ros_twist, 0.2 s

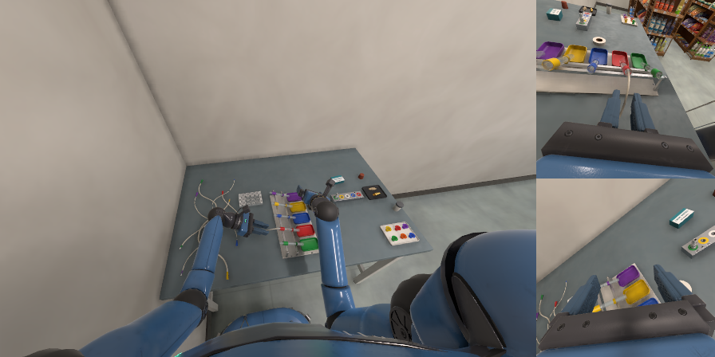R 568 -280 1002, 81 -11 -58, -32 -91 -28, 94. L 473 -61 893, -17 -86 -47, -98 18 3, 22. Base. Camera 107 -13 1650, 66 -11 -74, -16 -99 0

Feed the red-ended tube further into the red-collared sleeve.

right_twist: {linear: {x: 0.000, y: 0.000, z: 0.000}, angular: {x: 0.00, y: 0.00, z: 0.00}}
right_gripper: {position: 0.094}
left_twist: {linear: {x: 0.000, y: 0.000, z: 0.000}, angular: {x: 0.00, y: 0.00, z: 0.00}}
left_gripper: {position: 0.000}
cmd_vel: {linear: {x: 0.000, y: 0.000}, angular: {z: 0.00}}
